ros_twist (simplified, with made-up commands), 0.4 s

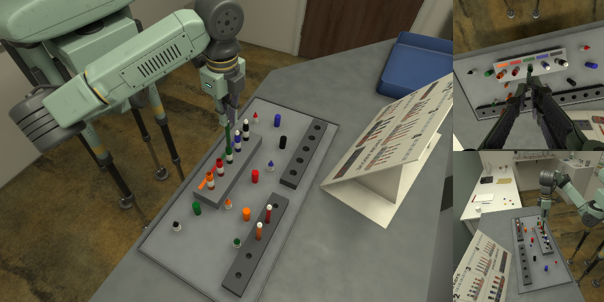R 587 70 234, 1 -1 -100, 0 100 -1, 9. Base. Camera 934 -261 707, -46 42 -78, 73 69 -5

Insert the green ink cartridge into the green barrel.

twist: {linear: {x: -0.006, y: 0.002, z: -0.004}, angular: {x: 0.00, y: 0.00, z: 0.00}}
gripper: {position: 0.000}
cmd_vel: {linear: {x: 0.000, y: 0.000}, angular: {z: 0.000}}
